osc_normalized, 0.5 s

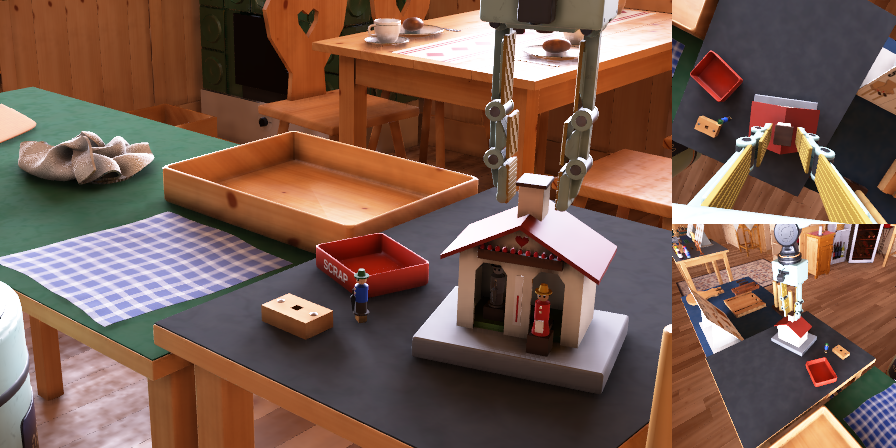R 665 -180 186, 0 0 -100, 75 -66 0, 48. Base. Camera 167 -1098 517, 28 90 -35, 96 -29 0

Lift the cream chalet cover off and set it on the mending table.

[0.000, 0.000, -0.016, 0.000, 0.000, 0.000, 0.91, 0.000, 0.000, 0.000]
